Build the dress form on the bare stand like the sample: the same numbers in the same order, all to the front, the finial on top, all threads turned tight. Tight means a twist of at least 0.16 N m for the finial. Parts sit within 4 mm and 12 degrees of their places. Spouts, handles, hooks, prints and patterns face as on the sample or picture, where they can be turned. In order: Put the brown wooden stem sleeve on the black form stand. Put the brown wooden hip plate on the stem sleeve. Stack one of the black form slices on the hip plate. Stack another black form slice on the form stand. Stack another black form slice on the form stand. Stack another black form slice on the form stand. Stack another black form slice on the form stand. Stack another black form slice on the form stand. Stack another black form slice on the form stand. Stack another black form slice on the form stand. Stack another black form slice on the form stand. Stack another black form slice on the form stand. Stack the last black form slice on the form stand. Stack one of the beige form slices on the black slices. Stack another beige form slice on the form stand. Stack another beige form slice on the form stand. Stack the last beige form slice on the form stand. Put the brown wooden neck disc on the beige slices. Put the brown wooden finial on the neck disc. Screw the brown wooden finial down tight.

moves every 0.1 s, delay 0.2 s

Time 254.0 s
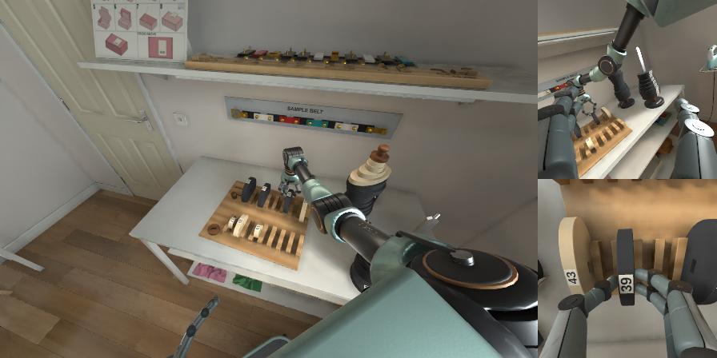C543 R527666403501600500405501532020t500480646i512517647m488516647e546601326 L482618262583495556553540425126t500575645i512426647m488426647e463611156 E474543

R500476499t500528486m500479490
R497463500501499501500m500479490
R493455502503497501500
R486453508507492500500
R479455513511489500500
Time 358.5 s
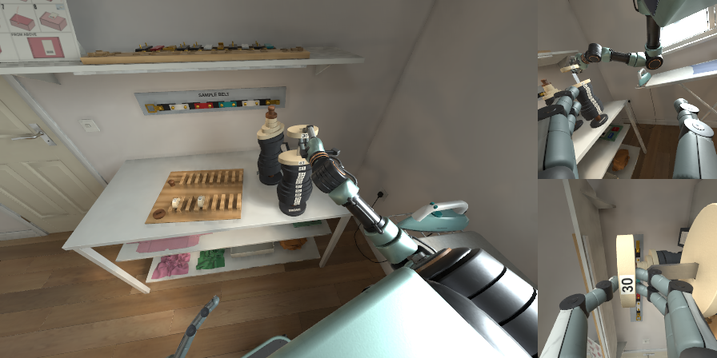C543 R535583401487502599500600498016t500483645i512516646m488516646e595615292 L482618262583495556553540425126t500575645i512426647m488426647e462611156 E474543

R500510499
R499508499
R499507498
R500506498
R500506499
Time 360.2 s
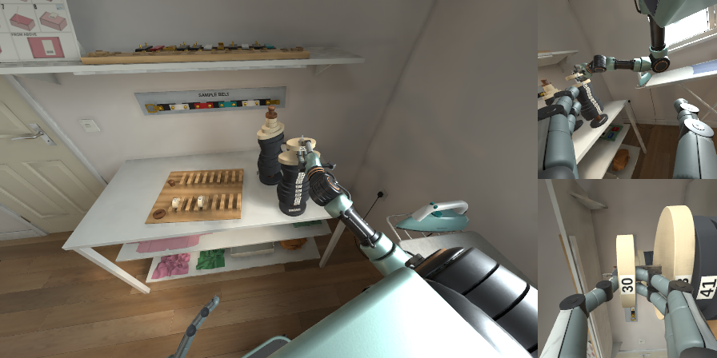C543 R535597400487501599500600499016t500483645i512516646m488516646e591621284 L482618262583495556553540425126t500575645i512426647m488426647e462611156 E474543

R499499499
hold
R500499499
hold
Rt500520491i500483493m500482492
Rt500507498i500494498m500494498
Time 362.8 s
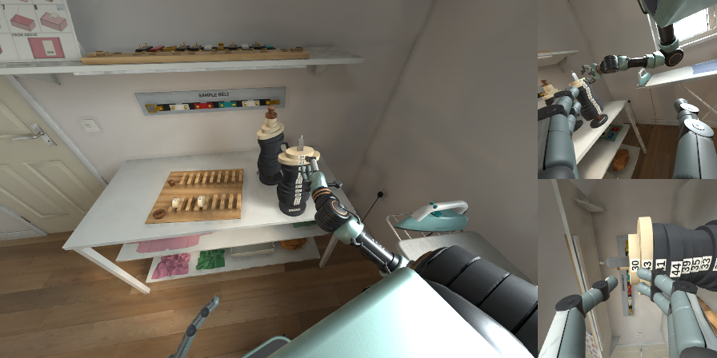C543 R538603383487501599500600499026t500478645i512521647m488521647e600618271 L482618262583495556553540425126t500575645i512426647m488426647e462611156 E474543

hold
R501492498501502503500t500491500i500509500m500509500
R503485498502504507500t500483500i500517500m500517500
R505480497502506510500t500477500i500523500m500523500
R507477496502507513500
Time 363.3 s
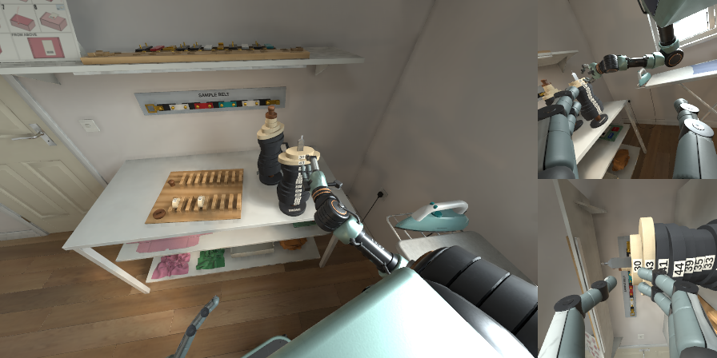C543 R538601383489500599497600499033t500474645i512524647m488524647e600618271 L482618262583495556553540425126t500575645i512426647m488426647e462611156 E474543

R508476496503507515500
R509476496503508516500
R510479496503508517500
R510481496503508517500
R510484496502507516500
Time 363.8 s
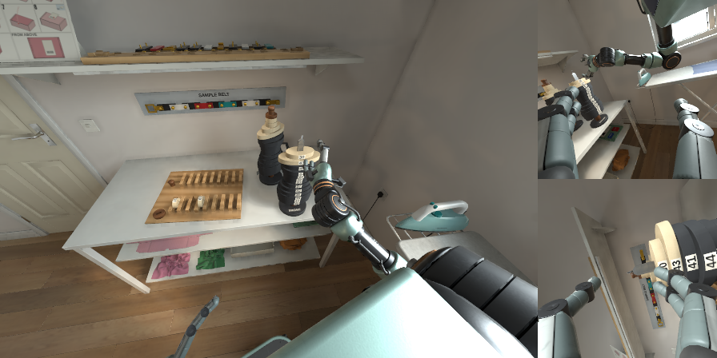C543 R542590381502495600472596506073t500454645i512544647m488544647e597620273 L482618262583495556553540425126t500575645i512426647m488426647e462611156 E474543

R510486496502507516500
R511486497502507517500
R510489497502506517500
R509491497502505515500
R508493498502505513500
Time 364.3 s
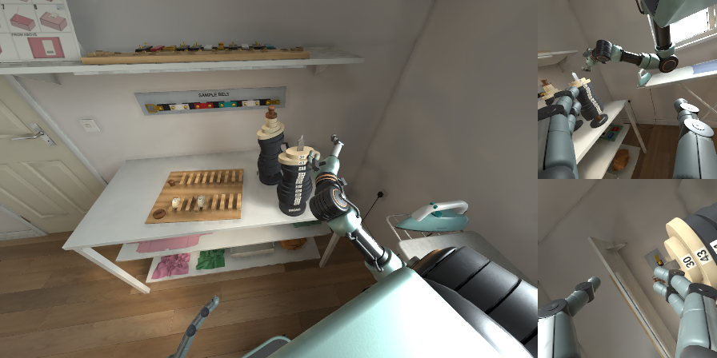C543 R549582380517494598446583514074t500454645i512545647m488545647e592623276 L482618262583495556553540425126t500575645i512426647m488426647e462611156 E474543

R506495498502504511500
R504497498501503509500
R502498499501502505500
hold
hold
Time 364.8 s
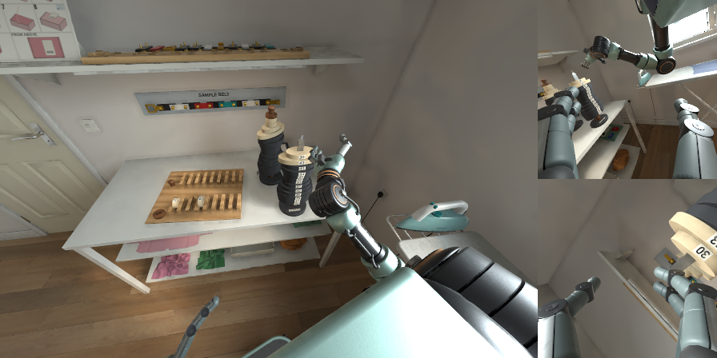C543 R552580379525496597431569521074t500454645i512545647m488545647e589624278 L482618262583495556553540425126t500575645i512426647m488426647e462611156 E474543

hold
B502500504
B509501515
B520503531
B530505547
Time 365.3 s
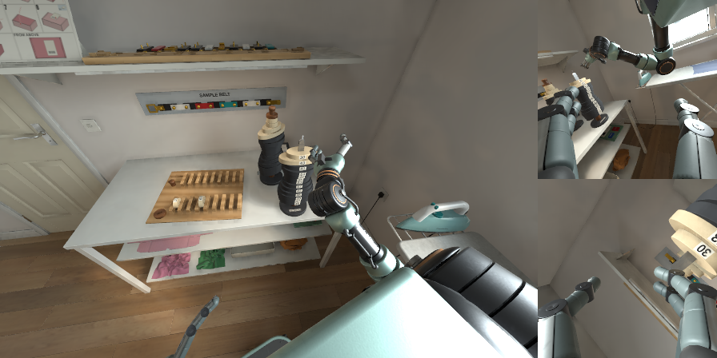C543 R552580379525495597431569522074t500454645i512545647m488545647e588624278 L482618262583495556553540425126t500575645i512426647m488426647e462611156 E474543

B538507560
B542508567
B545509572
B543508569
B539508563
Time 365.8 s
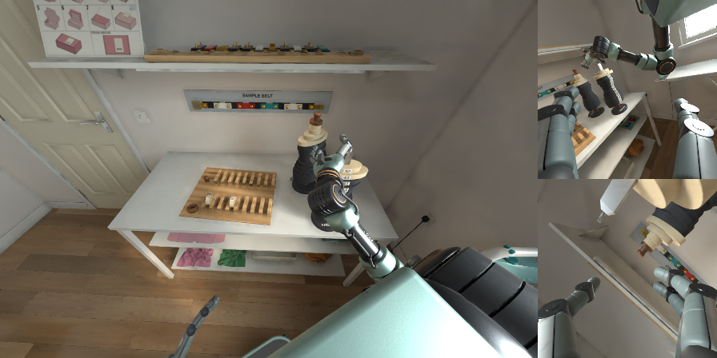C543 R552580379525495597431569521074t500454645i512545647m488545647e590624274 L482618262583495556553540425126t500575645i512426647m488426647e462611155 E474543

R501498496500500500500 B533506554
R501498496 B524505540
B514502523
hold
hold
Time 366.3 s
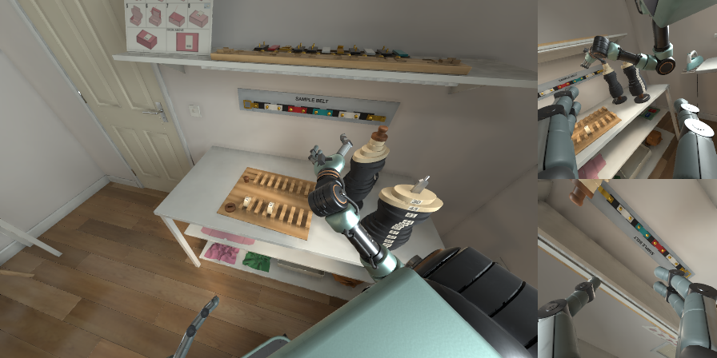C543 R553580378526496597431569521074t500454645i512545647m488545647e590624275 L482618261583495556553539425126t500575645i512426647m488426647e463611154 E474543

hold
hold
hold
hold
hold
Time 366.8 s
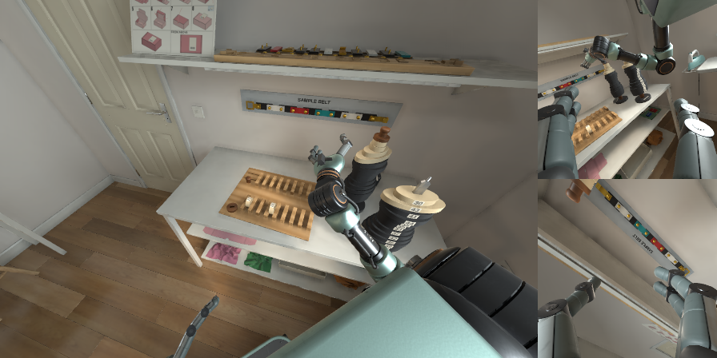C543 R552580379525495597431569521074t500454645i512545647m488545647e588624279 L482618262583495556553540425126t500575645i512426647m488426647e462611156 E474543

hold
hold
R502498498501501504500
R504498499501503508500
R505498499501504512500
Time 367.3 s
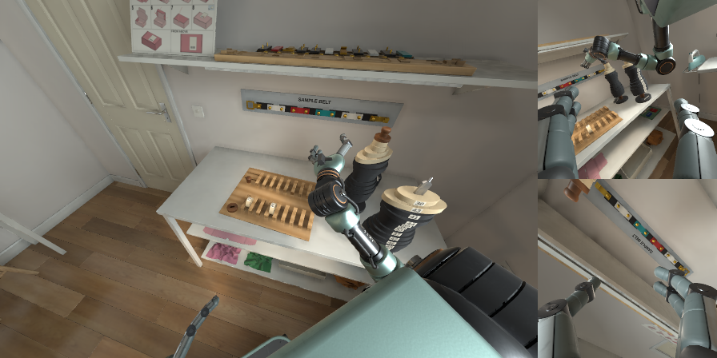C543 R552580379525495597430569522074t500454645i512545647m488545647e588624278 L482618262583495556553540425126t500575645i512426647m488426647e462611156 E474543

R506498499501505515500
R507499499502506518500
R508500500502506519500
R507502501502506519500
R506502501502506519500
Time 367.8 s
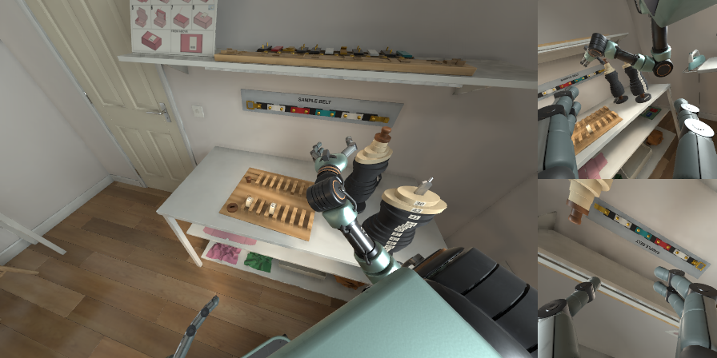C543 R556579379534501594417548530074t500454645i512545647m488545647e584625281 L482618262583495556553540425126t500575645i512426647m488426647e462611156 E474543

R504504502502507519500
R503505502501507518500
R502507503501506518500
R502508504502506518500
R501509505501506518500
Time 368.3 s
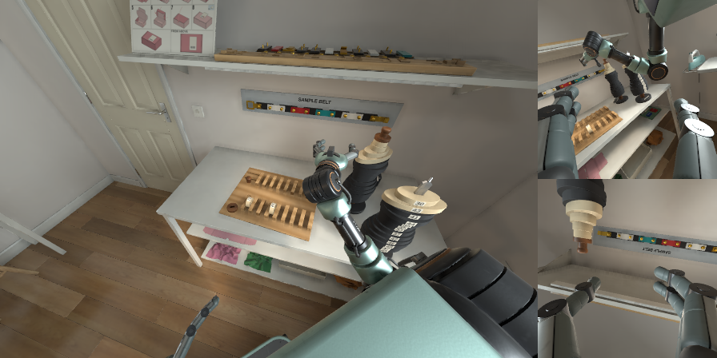C543 R559582380542510590410519540074t500454645i512545647m488545647e577627285 L482618262583495556553540425126t500575645i512426647m488426647e462611156 E474543

R500511505501506519500
R498511506501506518500
R497513506500507518500
R496514507500507518500
R494515508500507518500
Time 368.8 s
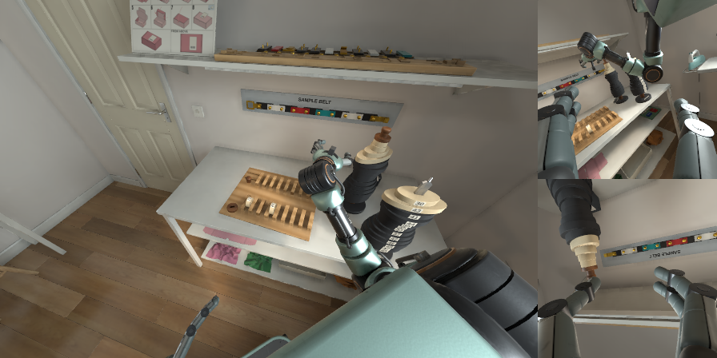C543 R559588383547525585415485551074t500454645i512545647m488545647e572627289 L482618262583495556553540425126t500575645i512426647m488426647e462611156 E474543

R493516509500507518500
R492517509499507519500
R490518510499507518500
R488520510498508518500
R487521510498508518500
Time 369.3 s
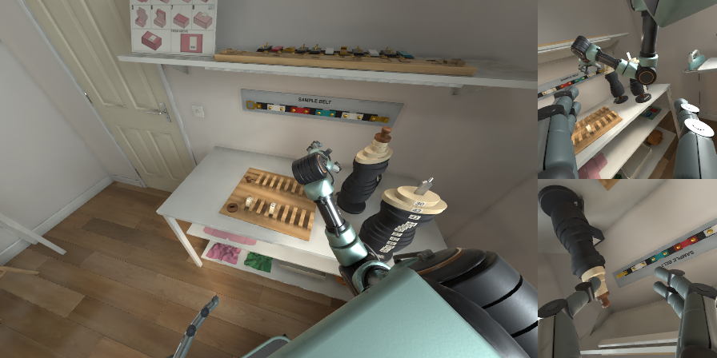C543 R555598388547541578432459562074t500454645i512545647m488545647e564626294 L482618262583495556553540425126t500575645i512426647m488426647e462611156 E474543

R485522510497508518500
R484524511497508517500
R483525511496508517500
R481526510495508517500
R479528509495509517500
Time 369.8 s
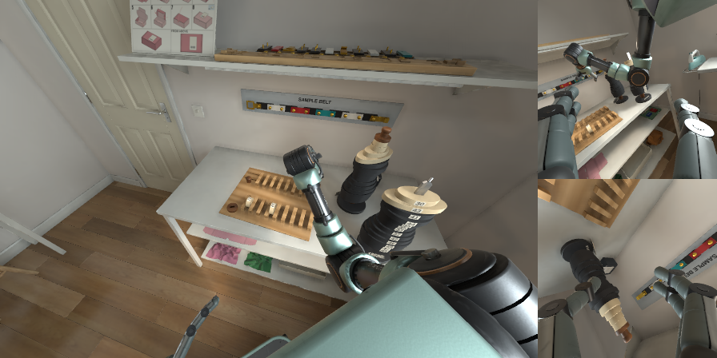C543 R548609393543557570456446571074t500454645i512545647m488545647e556625299 L482618262583495556553540425126t500575645i512426647m488426647e462611156 E474543

R477529508495509517500
R475530507494509516500
R474532505492509516500
R473533504492509515500
R472533502492509515500
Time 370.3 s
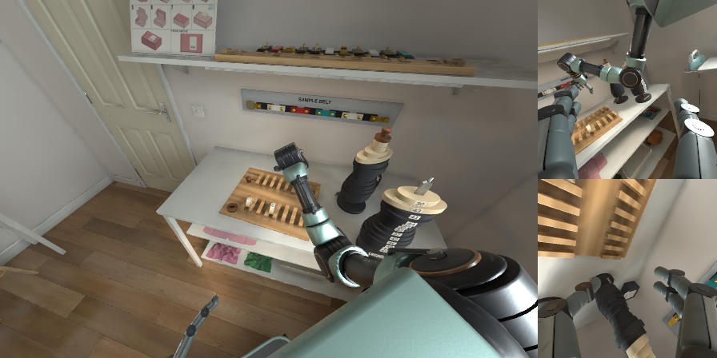C543 R535627399532577555489445583074t500454645i512545647m488545647e548622304 L482618262583495556553540425126t500575645i512426647m488426647e462611156 E474543

R471535500491510515500
R471535497490510514500
R469536494489510513500
R471535492489509512500
R473532491490508511500
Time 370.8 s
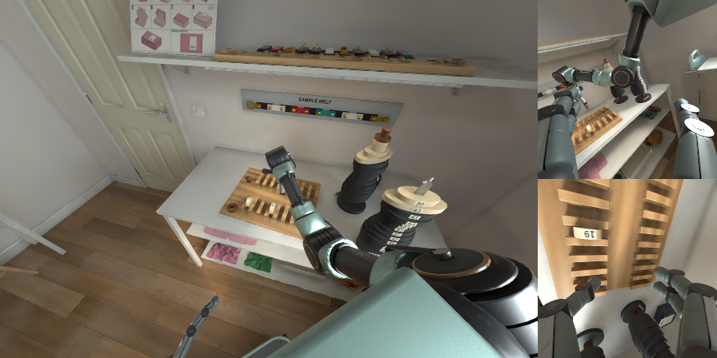C543 R521645399520590538515459590074t500454645i512545647m488545647e541618308 L482618262583495556553540425126t500575645i512426647m488426647e463611156 E474543

R478526490491507508500
R485517492494505505500
R493508495497502503500
hold
R501499499
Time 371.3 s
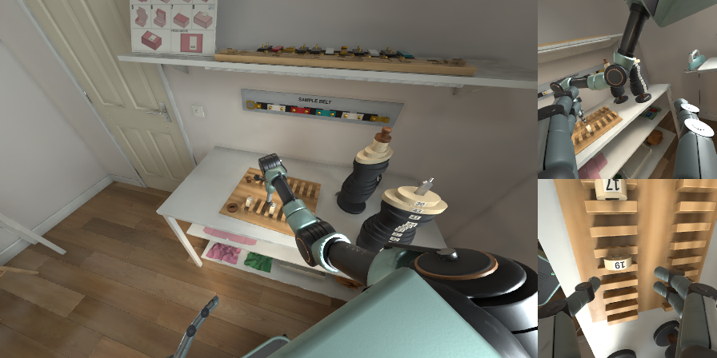C543 R508661394508598520533479592074t500454645i512545647m488545647e535614311 L482618262583495556553540425126t500575645i512426647m488426647e463611155 E474543

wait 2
R500499499
R500504499500500501500
R500512499
R501522499501500502500
R501529499501500502500
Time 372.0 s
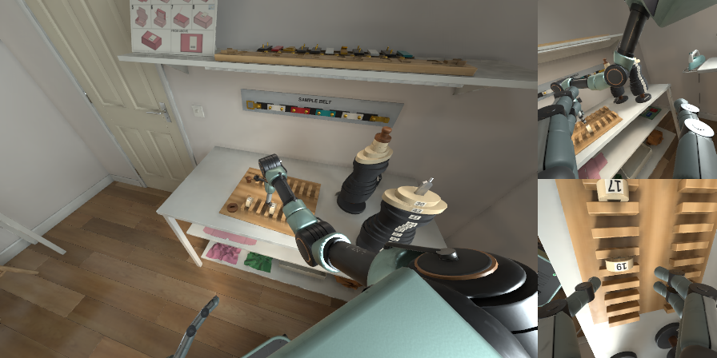C543 R507662394507598520533479592074t500454645i512545647m488545647e535614311 L482618262583495556553540425126t500575645i512426647m488426647e463611156 E474543

R501533499
R500532499
R500528499
R500519499
R500511499
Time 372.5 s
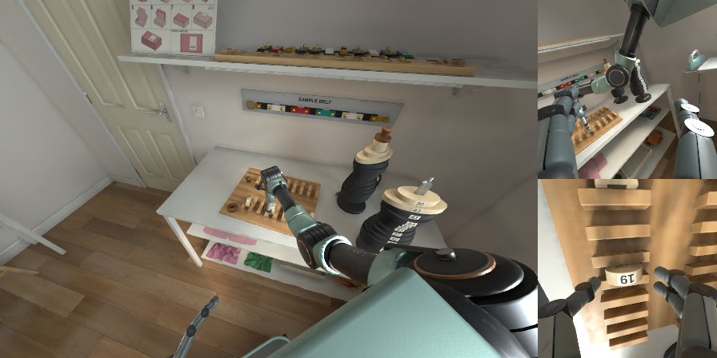C543 R507677394505598520534480592074t500454645i512545647m488545647e536615310 L482618262583495556553540425126t500575645i512426647m488426647e463611156 E474543

hold
R501500499
hold
hold
hold
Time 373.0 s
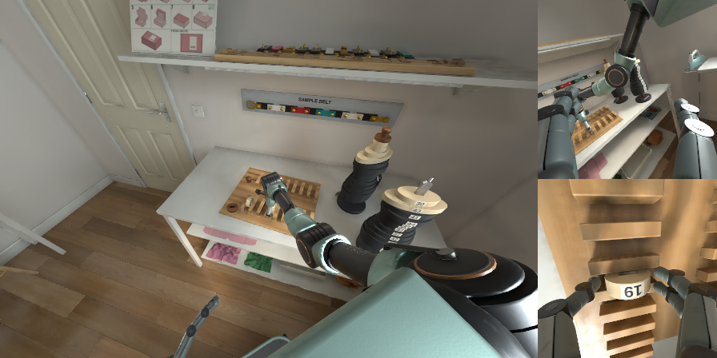C543 R507683394505598520534479592074t500454645i512545647m488545647e536615310 L482618262583495556553540425126t500575645i512426647m488426647e463611156 E474543

hold
R501499500
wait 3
R500500499t500509500i500492500m500492500
R499500499500500501500t500512500i500488500m500488500
R499500499t500512500i500488500m500488500
Rt500512500i500488500m500488500
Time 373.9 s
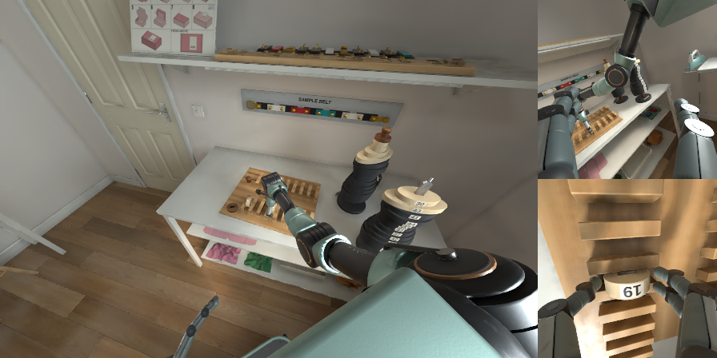C543 R508684394505598520534479592067t500458645i512542647m488542647e536615310 L482618262583495556553540425126t500575645i512426647m488426647e463611156 E474543

Rt500508499i500496499m500495499
Rt500516497i500490498m500489498
Rt500524493i500484496m500484496
Rt500523494
Rt500524494i500481496m500481496
R501497499t500523494
R501488499
R500478500
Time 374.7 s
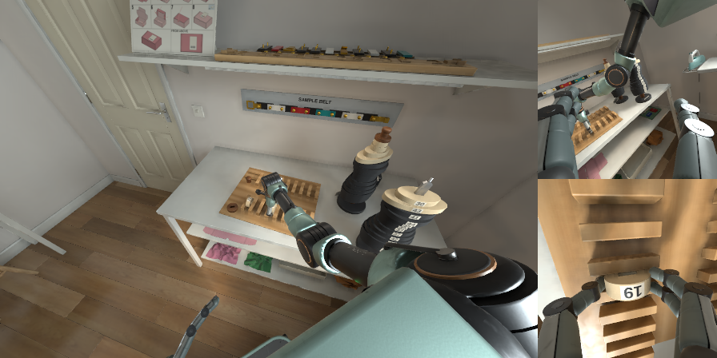C543 R507684394504598520534480592057t500464645i512537646m488537647e536615310 L482618262583495556553540425126t500575645i512426647m488426647e463611156 E474543

R500465502501498500500
R502457505503496499500
R504453512507493498500
R506451518510490496500
R509452520511489495500
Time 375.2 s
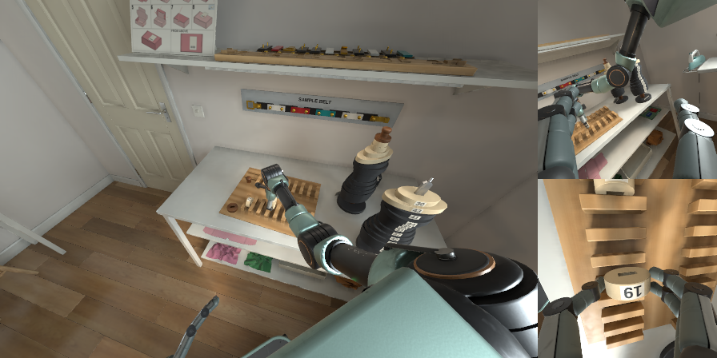C543 R508671396504597522531478592057t500464645i512537646m488537647e537616310 L482618262583495556553540425126t500575645i512426647m488426647e463611156 E474543

R510452520512488495500
R512452519513488494500
R515454517513489493500
R517454515514489492500
R517455512513490491500
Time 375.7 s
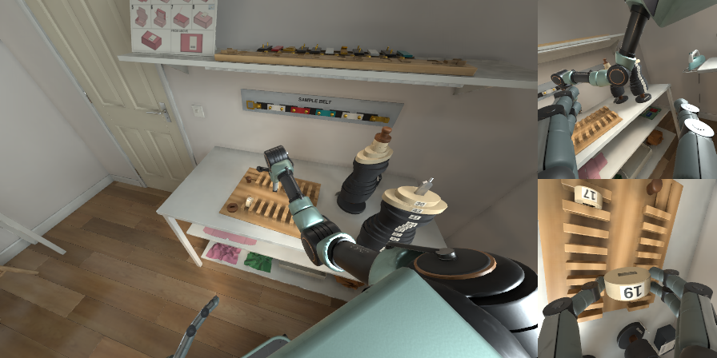C543 R512646406505590543510457590057t500464645i512537646m488537647e539615311 L482618262583495556553540425126t500575645i512426647m488426647e463611156 E474543

R518457510513491490500
R518457510513490490500
R519459508512491489500
R520459506512492488500
R520461504512493488500
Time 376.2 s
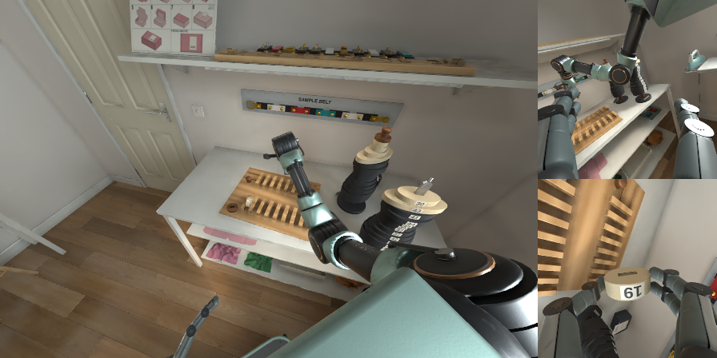C543 R521622414509576564485437577057t500464645i512537646m488537647e545615313 L482618262583495556553540425126t500575645i512426647m488426647e463611156 E474543

R521462503512493487500
R520464501512493487500
R520466500511493487500
R520467499511494486500
R519467499511494485500
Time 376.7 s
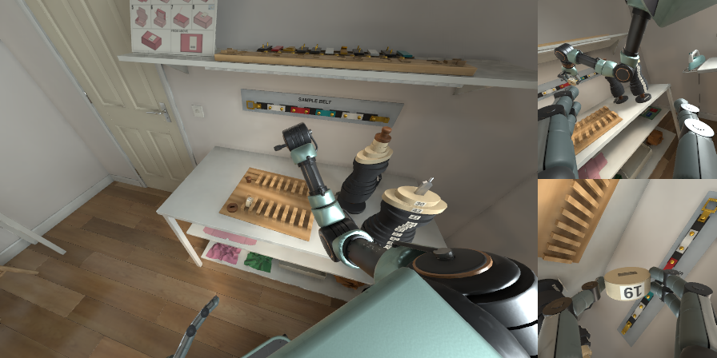C543 R531603417514560579463429560057t500464645i512537646m488537647e553615313 L482618262583495556553540425126t500575645i512426647m488426647e463611156 E474543

R517469497510495485500
R517471497510495485500
R516473497510495485500
R515474496509495484500
R514476495509496484500
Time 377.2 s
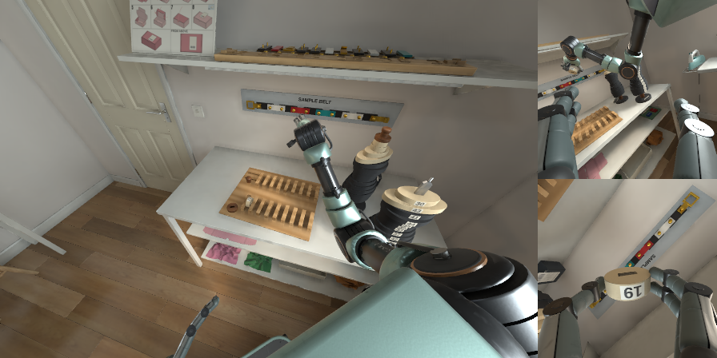C543 R542585417518537591436434540057t500464645i512537646m488537647e564614313 L482618262583495556553540425126t500575645i512426647m488426647e462611156 E474543

R512479495509496485500
R509481496508495485500
R508484496506495486500
R506488497505496489500
R504492497504498492500
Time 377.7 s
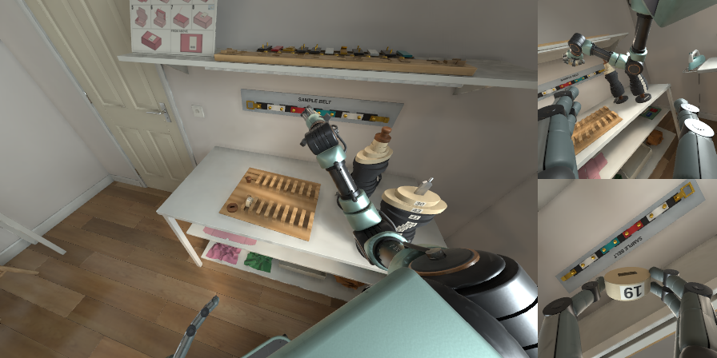C543 R548573416517518597417450524057t500464645i512537646m488537647e576613311 L482618262583495556553540425126t500575645i512426647m488426647e462611156 E474543

R501495498502499496500
hold
hold
hold
hold
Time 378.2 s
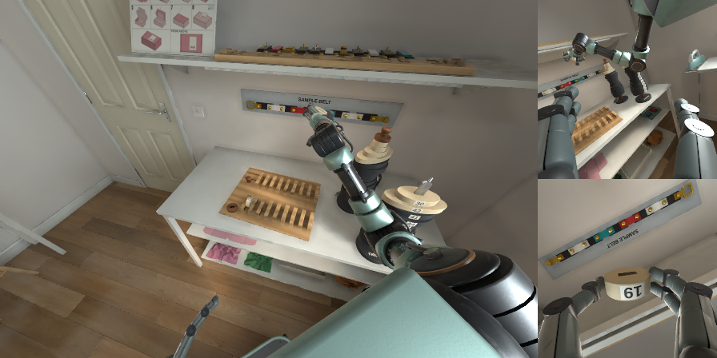C543 R550569415515510598410460518057t500464645i512537646m488537647e582611309 L482618262583495556553540425126t500575645i512426647m488426647e462611156 E474543

hold
R500499498
R501499497
hold
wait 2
B497499500
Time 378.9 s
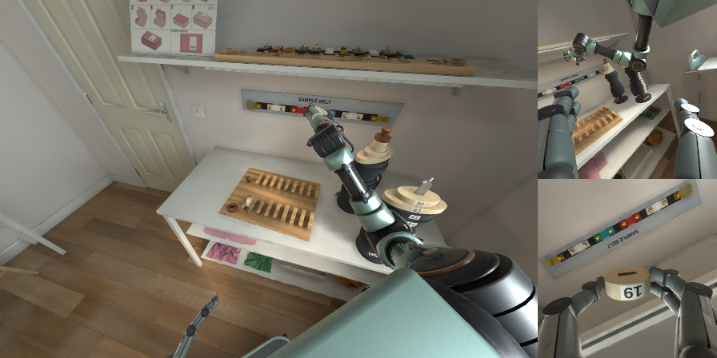C543 R550569415515510598410460518057t500464645i512537646m488537647e583611309 L482618262583495556553540425126t500575645i512426647m488426647e462611156 E474543

R499498499 B490498498
B479496496
B467493494
B457491493
B448489491
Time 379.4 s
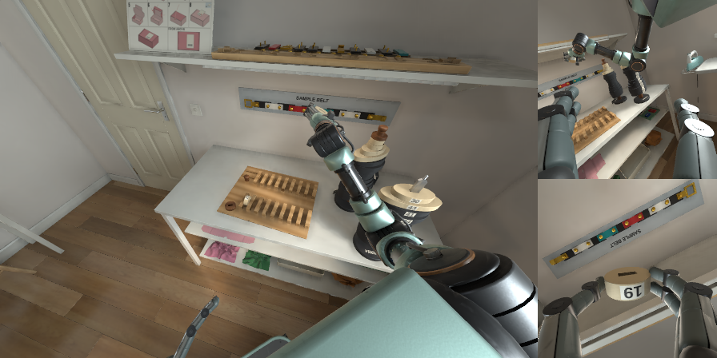C544 R551570414515511598410460518057t500464645i512537646m488537647e583611309 L483618261583495556553539425126t500575645i512426647m488426647e463611155 E474543

B442488490
B438487490
B434487489
B434487488
B436487489
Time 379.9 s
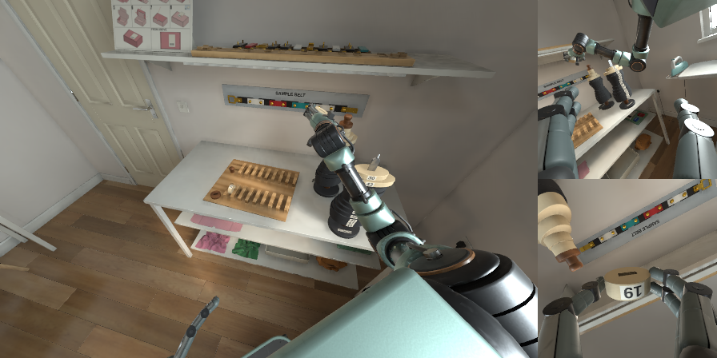C543 R550569415515510598410460518057t500464645i512537646m488537647e581611312 L482618262583495556553540425126t500575645i512426647m488426647e461611158 E474543

B437487489
B442488490
B450490491
B458491493
B469493495
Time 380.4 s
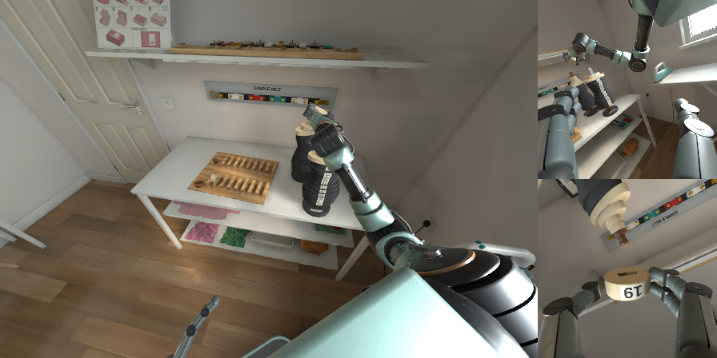C543 R550569415515510598410460518057t500464645i512537646m488537647e580611313 L482618262583495556553540425126t500575645i512426647m488426647e460611159 E474543

B479496496
B491498498
hold
hold
hold
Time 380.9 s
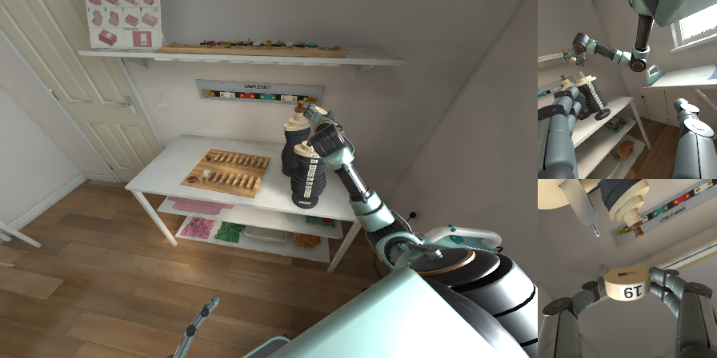C543 R550569415515510598410460518057t500464645i512537646m488537647e582611310 L482618262583495556553540425126t500575645i512426647m488426647e461611157 E474543

hold
hold
hold
hold
hold
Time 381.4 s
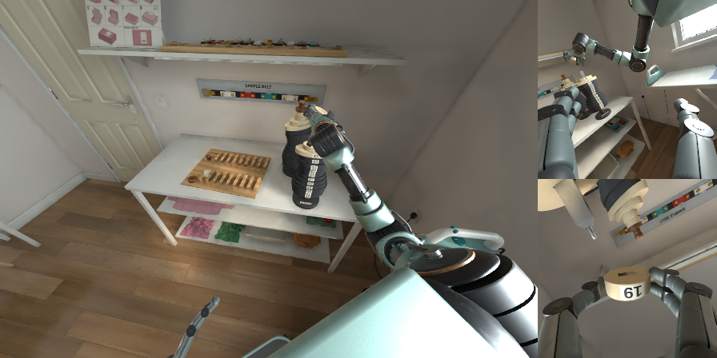C543 R550569415515510598410460518057t500464645i512537646m488537647e583611309 L482618262583495556553540425126t500575645i512426647m488426647e462611156 E474543

hold
hold
R501496498501499497500
R503494497503498493500
R504494497504496489500
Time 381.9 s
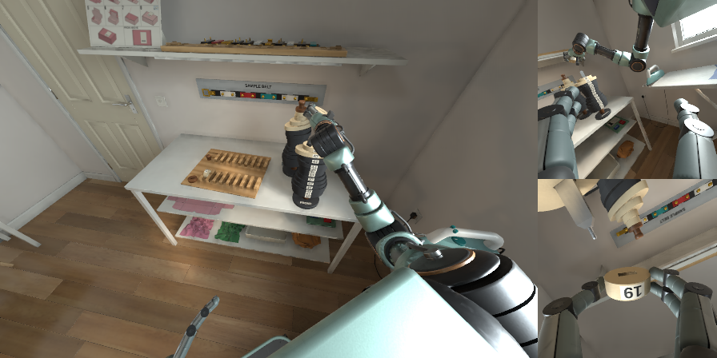C543 R550569415515510598410460518057t500464645i512537646m488537647e583611309 L482618262583495556553540425126t500575645i512426647m488426647e462611156 E474543

R504495498504494487500
R504497499504493485500
R504500500504493485500
R504505501503493485500
R504510502501492486500
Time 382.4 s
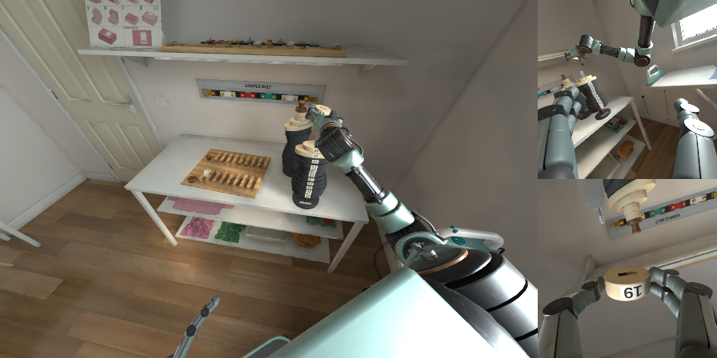C543 R552567415507501600402480507057t500464645i512537646m488537647e593607306 L482618262583495556553540425126t500575645i512426647m488426647e462611156 E474543

R504511503500493490500
R504510502499495494500
R502506501499498496500
hold
R499499499500500500500
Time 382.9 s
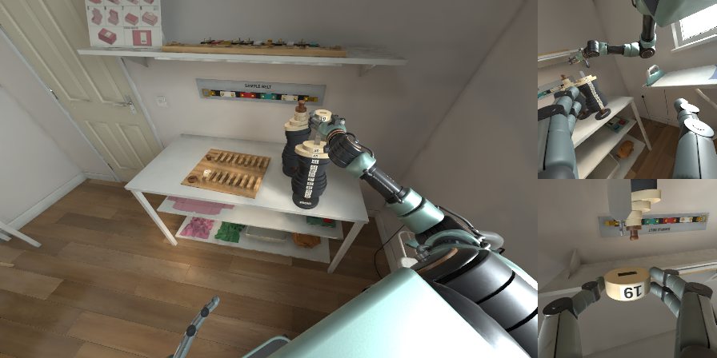C543 R554572416496500600400499496057t500464645i512537646m488537647e606597302 L482618262583495556553540425126t500575645i512426647m488426647e462611156 E474543

hold
hold
R500509499
R500518499499500500500
R500522499498500501500
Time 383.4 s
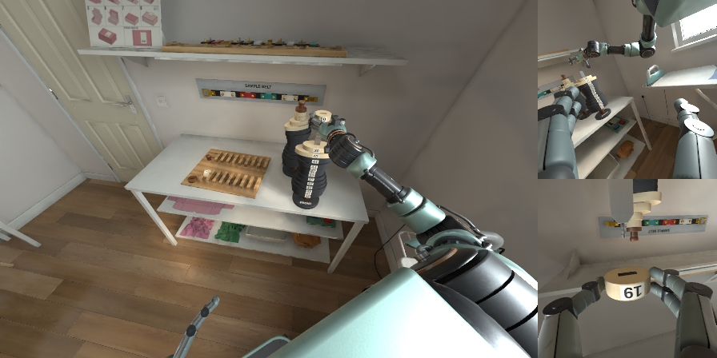C543 R554573417496500600400500496057t500464645i512537646m488537647e607597302 L482618262583495556553540425126t500575645i512426647m488426647e462611156 E474543

R500518499
R500511499
R500503499
hold
hold
